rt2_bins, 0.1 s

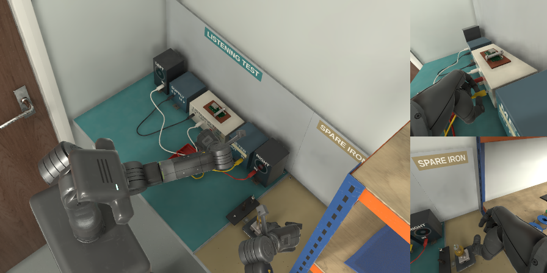R 496 -118 1004, 32 56 -77, 87 -50 0, 11, tips 17 29 106, 18 65 108, 6 44 75, -10 40 66, -22 39 59. L 550 316 835, 38 19 -90, 17 -98 -14, 2, tips 16 -35 106, 18 -57 108, 7 -46 62, -10 -43 56, -22 -42 51. Base. Camera -63 -465 2311, 34 46 -82, 85 -53 5

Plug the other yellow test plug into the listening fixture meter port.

0 128 128 128 128 128 128 226 128 128 128 128 128 128 128 128 128 128 128 128 128 128 128 130 128 128 128 128 128 255 128 126 127 128 130 127 128 128 128 128 128 128 128 128 128 128 128 128
